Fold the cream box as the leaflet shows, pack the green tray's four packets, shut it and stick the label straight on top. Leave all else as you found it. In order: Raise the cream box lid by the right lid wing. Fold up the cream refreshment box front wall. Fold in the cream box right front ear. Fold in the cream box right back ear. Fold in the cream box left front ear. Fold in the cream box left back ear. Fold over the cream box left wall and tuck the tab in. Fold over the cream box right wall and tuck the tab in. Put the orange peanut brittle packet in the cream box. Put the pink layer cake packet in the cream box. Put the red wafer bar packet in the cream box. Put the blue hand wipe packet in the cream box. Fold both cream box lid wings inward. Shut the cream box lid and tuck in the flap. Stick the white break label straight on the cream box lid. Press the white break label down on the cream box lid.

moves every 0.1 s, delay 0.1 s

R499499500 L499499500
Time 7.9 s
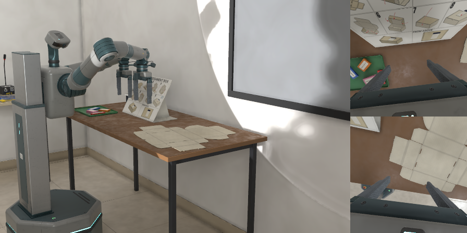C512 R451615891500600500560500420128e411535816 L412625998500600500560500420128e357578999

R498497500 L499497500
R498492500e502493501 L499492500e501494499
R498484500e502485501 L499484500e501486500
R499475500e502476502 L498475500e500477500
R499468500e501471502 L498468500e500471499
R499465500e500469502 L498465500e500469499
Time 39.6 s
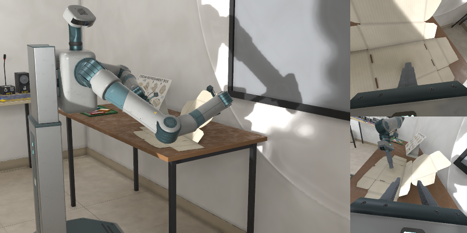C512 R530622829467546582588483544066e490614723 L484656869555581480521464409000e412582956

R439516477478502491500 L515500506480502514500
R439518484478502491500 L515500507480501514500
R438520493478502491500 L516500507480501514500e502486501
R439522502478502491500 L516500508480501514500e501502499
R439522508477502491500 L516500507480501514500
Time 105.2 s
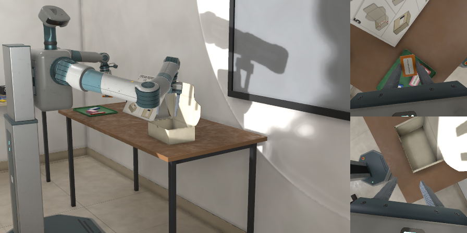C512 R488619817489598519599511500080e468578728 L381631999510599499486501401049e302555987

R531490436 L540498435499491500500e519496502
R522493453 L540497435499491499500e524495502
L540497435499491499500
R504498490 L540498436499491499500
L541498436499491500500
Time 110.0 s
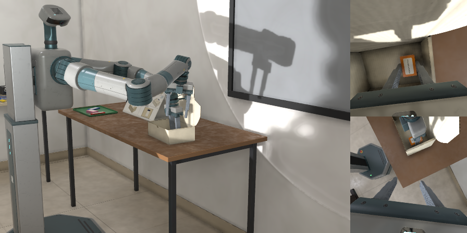C512 R500616794490598519599511500080e461572714 L499657853509599506549500413049e421570893

R498498502 L497498502
hold
hold
hold
L498504500
L498509500
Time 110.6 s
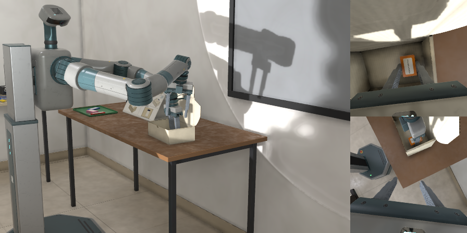C512 R499616795490598519599511500080e461572714 L498657853509599506549500413049e421570894

L498511500
L499507501500500500513
L499503501
hold
hold
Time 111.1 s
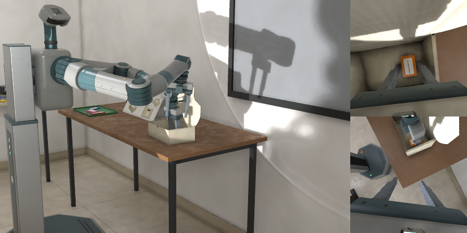C512 R499616795490598519599511500080e461572714 L498660853509599506549501413062e421572893

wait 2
L497475500
L496451499
L495431499e501459512
L492426501e500454512
L484431511e495455526
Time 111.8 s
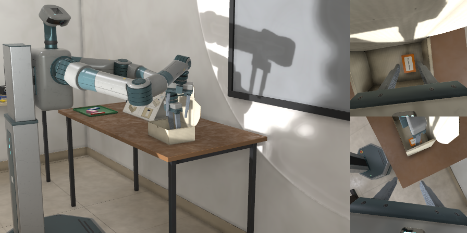C512 R499616795490598519599511500080e461572714 L498649853509599505549500413062e421565896

L475441523e491459539
L464461538
L457480550
L452493557499502501500
L450499559499505501500e469493571
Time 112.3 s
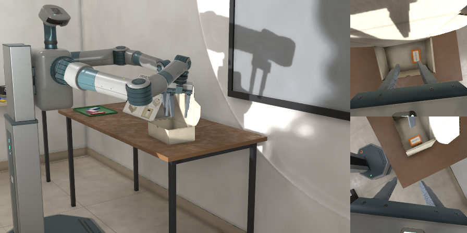C512 R499616795490598519599511500080e461572714 L488628863510599506549500413062e417550914

L449501559500508501500
L450502560500511501500
L450503560500512501500
L450504561500513501500e455501560
L449504560500513501500e451499557
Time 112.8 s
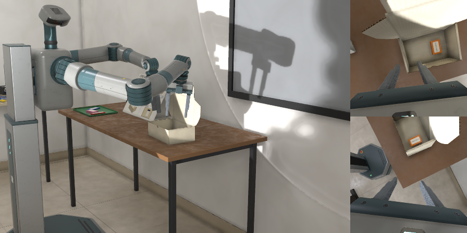C512 R499616795490598519599511500080e461572714 L469628886511599504539500408062e402547943

L449503560500513501500
L449503559500512501500
L450502560500512501500
L450503560500512501500e440503544
L450503560500513501500e438503540
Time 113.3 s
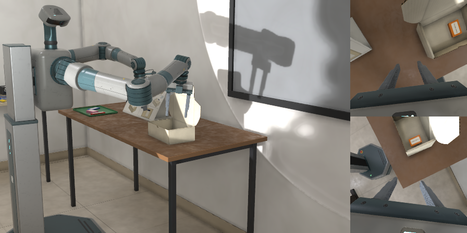C512 R499616795490598519599511500080e461573714 L450629910511599502523500403062e380547965

L450502559500513501500e435503537
L450502558500513501500e435504532
L450502559500513501500e432506529
L450502559501512501500e431507525
L450502559501512500500e431505520
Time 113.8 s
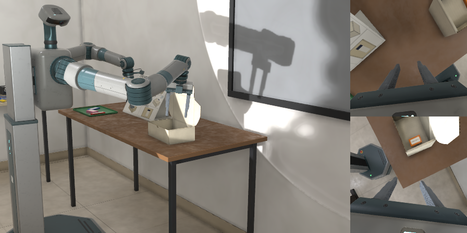C512 R499616795490598519599511500080e461572714 L430631934511599500504500400062e353548981

L451502559500512500500
L451502559500513500500
L451502559500513501500
L450503559501513501500
L450502559501512500500e440507501
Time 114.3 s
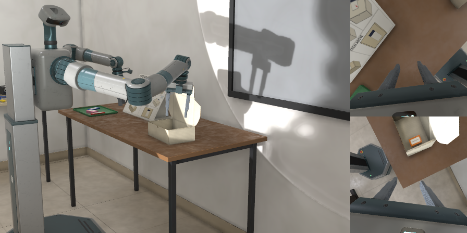C512 R499615795490598519599511500080e461572714 L411632958511599498487500401062e324551987

L451502559500512500500e441507499
Re502500503 L451502559500512500500e446505496
L451503558500513500500
L451502558501513500500
L451501558501513500500
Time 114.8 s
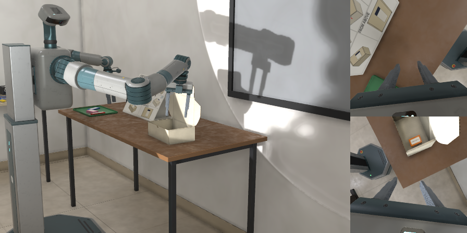C512 R499616795490598518599511500080e461572714 L391633982510599496470499405062e300554987

L451501559501513501500
L450502559501512501500
L451502559501512500500
L451502558501512500500
L451502558501513500500
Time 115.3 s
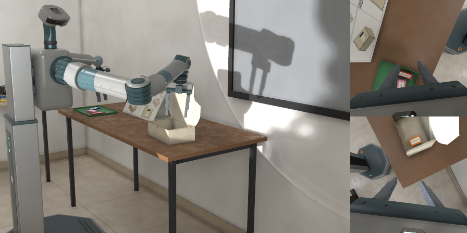C512 R499615795490598519599511500080e461572714 L372634999509599495453500412062e285557984

L451504558501513500500
L453508556501513500500e496501499
L461525546501513501500e502502501
L472539533501512501500e509504504
L483536518501509501500e509504504
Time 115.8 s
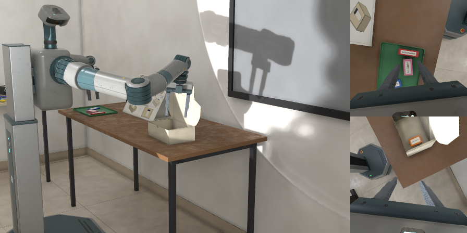C512 R499615795490598518599511500080e461572714 L353637999509599493438500421062e280559982

hold
L497507502
hold
hold
hold
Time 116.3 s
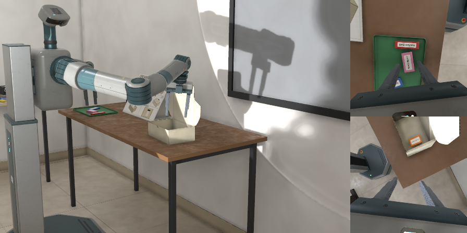C512 R499615795490598518599511500080e461572714 L349646999507599493432500426062e282560983

hold
hold
L501499497
hold
hold
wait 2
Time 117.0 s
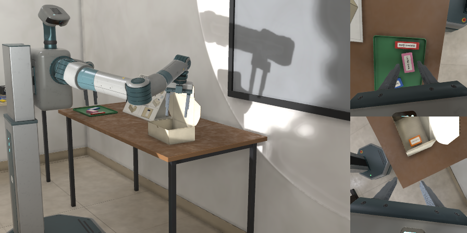C512 R499615795490598518599511500080e461572714 L350647999507599493432500426062e282560983

L500517500
L501534500
L501539500
L500532500
L499519500
L499510499
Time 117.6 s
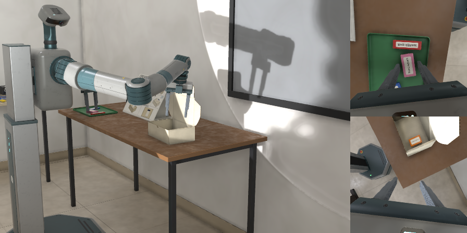C512 R499615795490598518599511500080e461572714 L350657999507599493432500426062e285562984

L499503499
hold
hold
L499499499500500500469
hold
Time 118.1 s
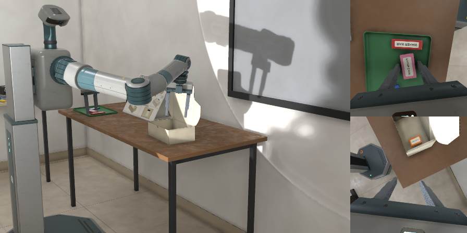C512 R499615795490598518599511500080e461572714 L350660999507599493432500426062e286562984

hold
hold
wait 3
L500475499
L500452499
L502432498500498499500
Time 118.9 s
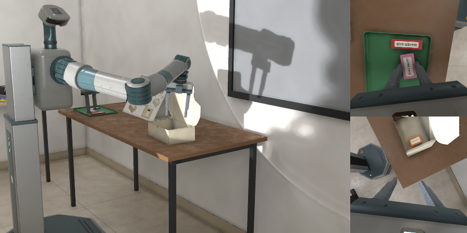C512 R499615795490598518599511500080e461572714 L350659999507599493432500426044e285562984

L505428493500496500500
L515438480500492500500
L527453466500488500500
Re501501501 L538471454500485500500e504492501
L544484447499484500500
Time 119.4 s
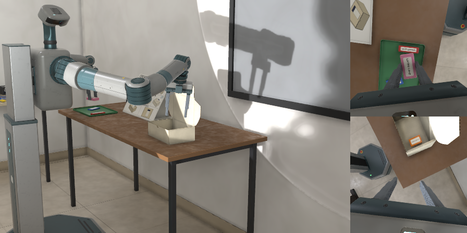C512 R499615795490598518599511500080e461572714 L354634999508599494438501422044e280558982

L547492443499484500500
L547496441499484500500
L547497441499484500500
L548497441499483499500
L548497441499483499500e534492508
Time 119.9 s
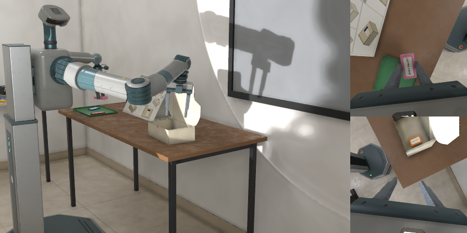C512 R499615795490598518599511500080e461572714 L372630999509600497457501410044e285556984

L548498441499483499500
L547497442499484500500
L547497442499484500500
L547498442499484500500
L547498442500483499500e559490503
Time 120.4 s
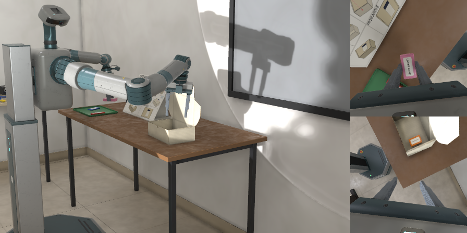C512 R499615795490598518599511500080e461572714 L392630984510600498479500402044e301553987

L548497442500483499500
L548497441500483499500
L547497441499483500500
L547498442499484500500e569492491
L547497442500484499500e572492486
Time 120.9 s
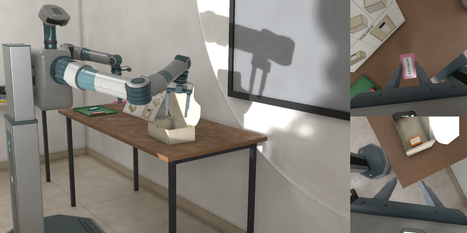C512 R499616795490598518599511500080e461572714 L412629960510600501503501400044e325550987

L547497442500483499500e572492482
L547497442500483499500e572494478
L547497442499483499500e571496474
L547497442499484499500e571496469
L547497443500484499500e570498465
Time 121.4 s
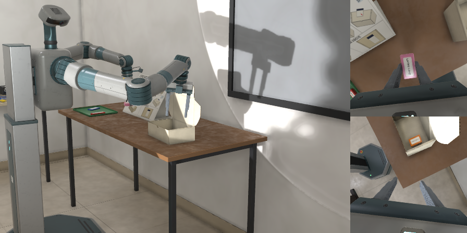C512 R499616795490598518599511500080e461572714 L431628937510599503526501403044e354547980

L547498442500484500500e568498461
L547498442500484499500e566500457
L547497442500488499500e561500455
L547497443500492499500e558502452
L546497443e554503450
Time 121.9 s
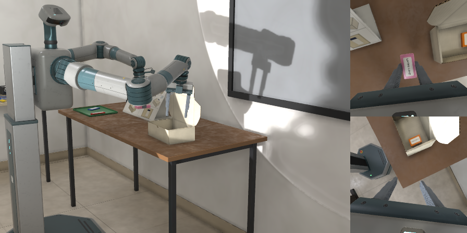C512 R499616795490598518599511500080e461572714 L451628914508600505546501411044e381545965

L546497443e551503447
L547497443e548503444
L547497443e545506442
L547499443e542507439
L545504445e539513438
